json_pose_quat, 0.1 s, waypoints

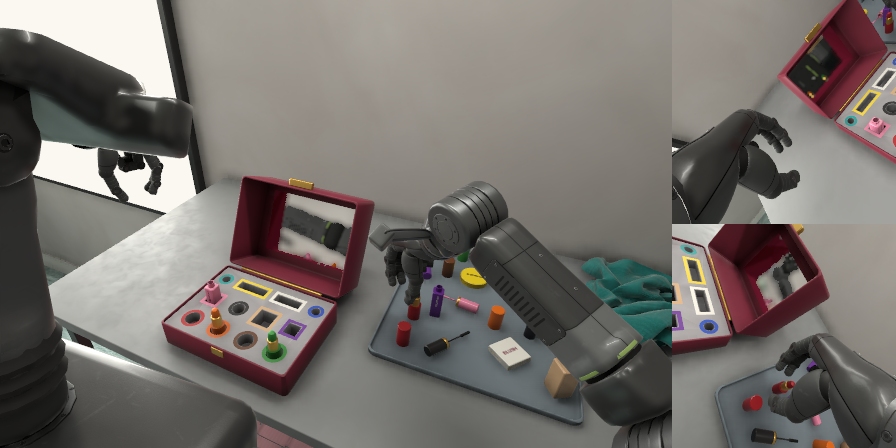R 517 -184 111, -1 2 -100, 82 57 0, 33, tips 15 23 124, 24 71 126, 6 71 125, -10 40 66, -22 39 59. L 481 297 224, 0 0 -100, -90 44 -1, 32, tips 15 -23 125, 24 -71 125, 6 -70 125, -10 -40 66, -22 -39 60. Base. Camera -7 -254 559, 80 29 -53, 34 -94 0
{"right": {"position": [0.517, -0.184, 0.111], "rotation": [0.009, -0.461, -0.887, -0.006], "gripper": 0.033, "thumb": [0.015, 0.023, 0.124], "index": [0.024, 0.071, 0.126], "middle": [0.006, 0.071, 0.125], "ring": [-0.010, 0.040, 0.066], "little": [-0.022, 0.039, 0.059]}, "left": {"position": [0.481, 0.297, 0.224], "rotation": [0.000, -0.528, 0.849, -0.003], "gripper": 0.032, "thumb": [0.015, -0.023, 0.125], "index": [0.024, -0.071, 0.125], "middle": [0.006, -0.070, 0.125], "ring": [-0.010, -0.040, 0.066], "little": [-0.022, -0.039, 0.060]}, "base": [0.000, 0.000, 0.000]}

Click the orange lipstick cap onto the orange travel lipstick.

{"right": {"position": [0.561, -0.278, 0.104], "rotation": [0.001, -0.471, -0.882, -0.002], "gripper": 0.032, "middle": [0.006, 0.070, 0.125], "little": [-0.021, 0.039, 0.058]}, "left": {"rotation": [0.001, -0.529, 0.849, -0.002], "thumb": [0.015, -0.024, 0.124], "middle": [0.006, -0.069, 0.125], "ring": [-0.010, -0.040, 0.065], "little": [-0.021, -0.039, 0.059]}}
